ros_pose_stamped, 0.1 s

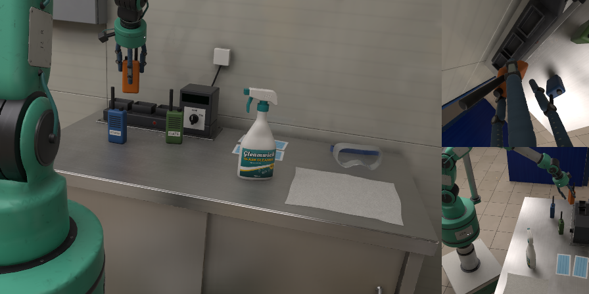R 504 749 217, 17 44 -88, 62 -74 -25, 68. Camera -22 -679 536, 51 79 -36, 85 -52 8
pose: {position: {x: 0.5036, y: 0.7490, z: 0.2174}, orientation: {x: -0.919, y: -0.308, z: -0.157, w: 0.189}}
gripper: {position: 0.0676}

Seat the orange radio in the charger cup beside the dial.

pose: {position: {x: 0.5654, y: 0.7434, z: 0.2081}, orientation: {x: -0.945, y: -0.212, z: -0.183, w: 0.170}}
gripper: {position: 0.0549}
